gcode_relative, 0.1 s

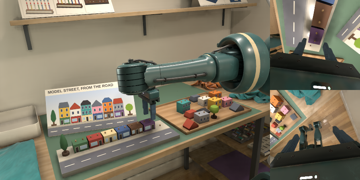R 346 -262 1098, 1 12 -99, -12 -99 -12, 110. L 322 441 866, 0 0 -100, 96 28 0, 55. Base. Camera -556 619 1290, 94 -13 -32, -16 -98 -7

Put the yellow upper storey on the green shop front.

T2 G91 G1 X7.4 Y-20.8 Z3.2 A0.0 B0.0 C0.3 S55.3
